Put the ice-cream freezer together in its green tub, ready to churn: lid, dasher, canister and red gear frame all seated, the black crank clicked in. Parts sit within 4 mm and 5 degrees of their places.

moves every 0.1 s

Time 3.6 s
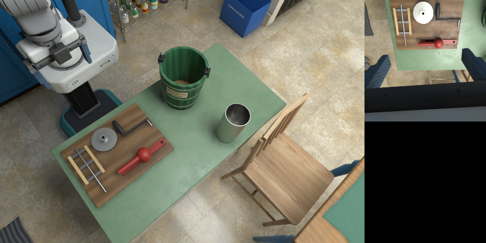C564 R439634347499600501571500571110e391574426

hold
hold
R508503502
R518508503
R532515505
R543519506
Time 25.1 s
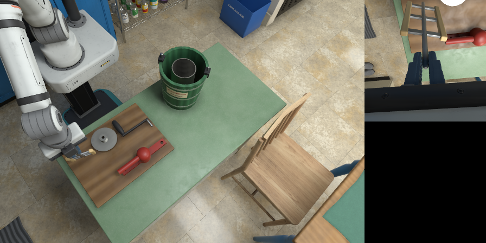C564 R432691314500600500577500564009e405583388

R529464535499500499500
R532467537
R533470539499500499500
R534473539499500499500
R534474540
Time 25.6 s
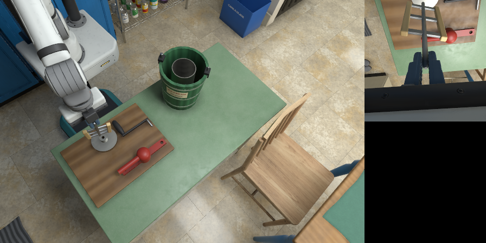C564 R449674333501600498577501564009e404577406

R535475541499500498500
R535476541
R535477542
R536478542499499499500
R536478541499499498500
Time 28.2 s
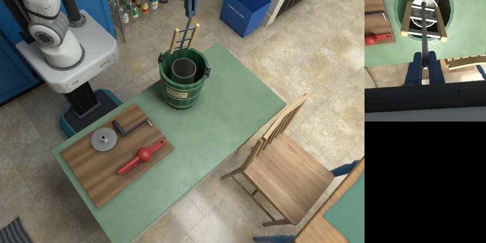C564 R518640413507599491577500564009e420579424

R498524504492500494500
R498530504490501492500
R498530503491500492500
R499526501494500495500
R500525500497500498500
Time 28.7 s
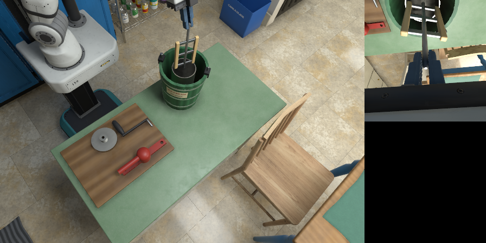C564 R517655414520595476577500564009e415577427

R500528500
R500536500
R499545500
R500552500
R500553500
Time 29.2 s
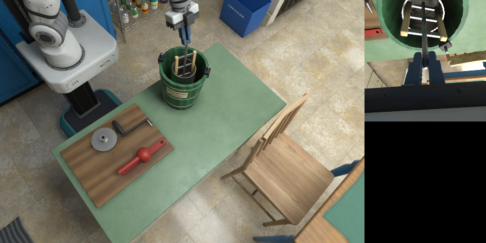C564 R517676414521595475577500564009e422579427

R499547500
R499539500
R499529500
R499522500
R499515500
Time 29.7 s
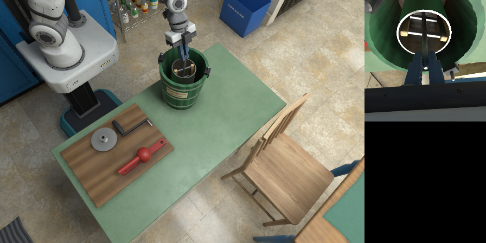C564 R517695414520595475577500564009e432583427

R500510500
R500508501
R499507500
R499504500
hold
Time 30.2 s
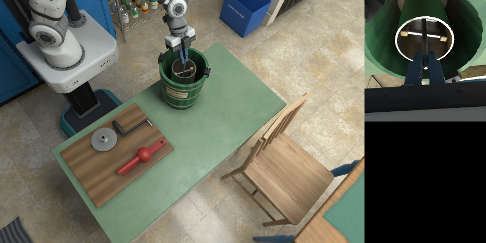C564 R517700414520595475577500564009e435584427

hold
R500501500500500500521
hold
R500500500
hold
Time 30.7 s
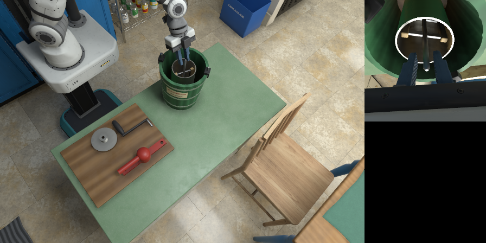C564 R517701414520595475577500564029e435584427

hold
hold
hold
hold
hold
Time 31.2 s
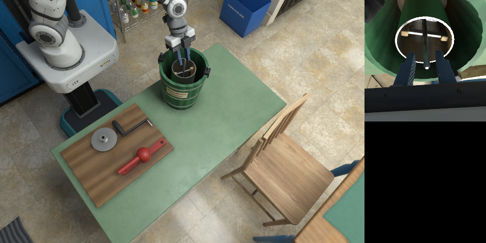C564 R517700414520595475577500564030e435584427

hold
hold
hold
hold
hold
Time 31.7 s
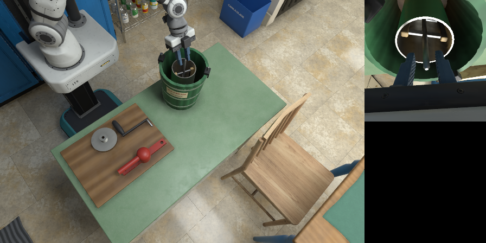C564 R517700414520595475577500564030e435584427

hold
hold
R500498500
R500491500
R499481500500500500530
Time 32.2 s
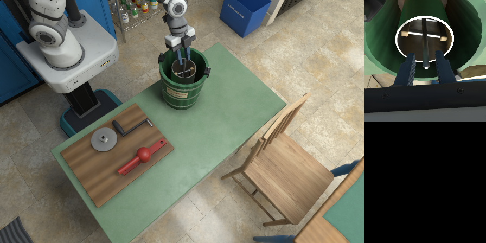C564 R517699414520595475577500564030e434584427

R496472497
R491468493
R480473483501500501500
R468483473502500502500
R459494466503500502500
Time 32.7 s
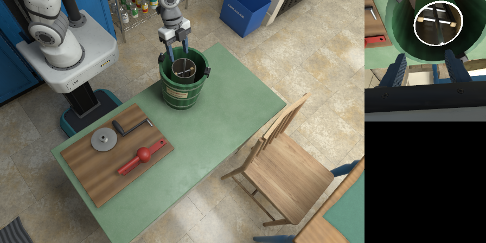C564 R509686407519595477577500564060e421579425

R456502464503500503500
R455508464504500504500
R456511464504500504500
R456512463504500504500
R455514464504500505500
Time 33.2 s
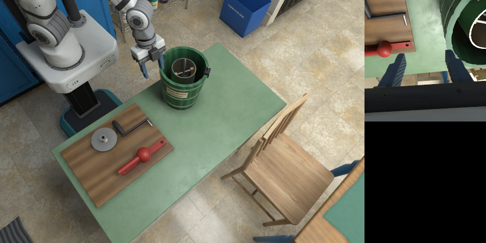C564 R486690389514598484577499564060e408576421

R455516464504501505500
R456517464504501505500
R456516464504500504500
R456517464504500504500
R455518464504500505500
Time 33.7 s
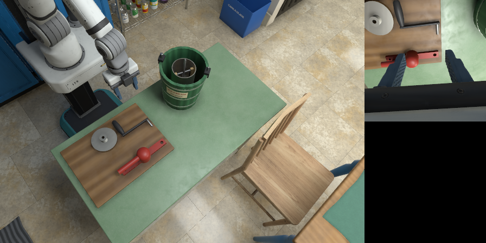C564 R462698371508599493577499564060e405576416

R456519464504500505500
R457520465503500505500
R457521466503500504500
R461522469502500503500
R468522473501500503500
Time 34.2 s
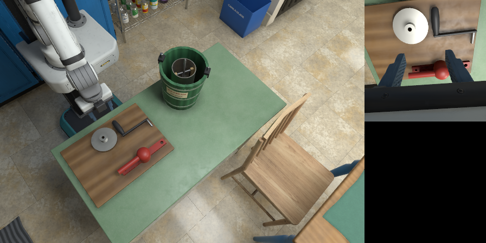C564 R442707355502600500577499564060e407578403

R479519481500500502500
R488515489
R495508496
hold
R500500500
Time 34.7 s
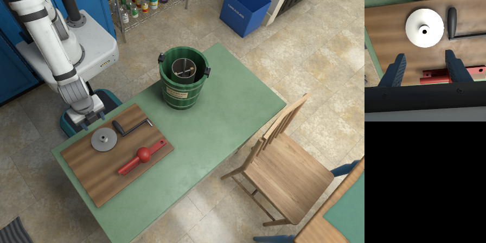C564 R434715349500600500577500564060e408581396

hold
hold
R500504500e500504500
R500512500e500512500
R500520500e501520499
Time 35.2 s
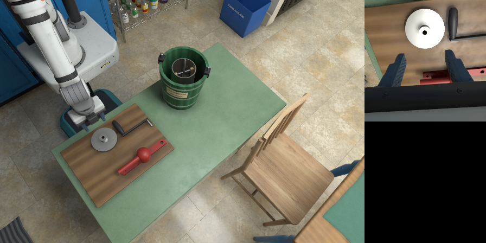C564 R434718349500600500577500564060e408583396

R500525500e502523497
R500526500e502523496
R500523500e501522498
R500520500e500521500
R500519500e499520501
